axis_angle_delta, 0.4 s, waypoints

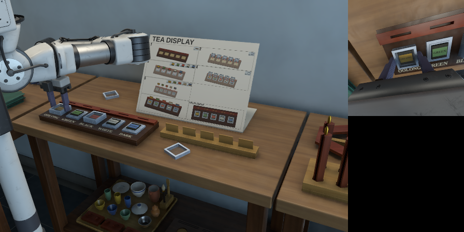R 522 266 843, 1 0 -100, 16 -99 0, 57. Base. Camera -128 -781 1377, 70 54 -46, 59 -80 -4

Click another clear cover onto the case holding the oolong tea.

position: 0.0 0.0 0.4; rotation: -0.20 0.97 -0.13 0.1; gripper: 4.5
base: 0.0 0.0 0.0
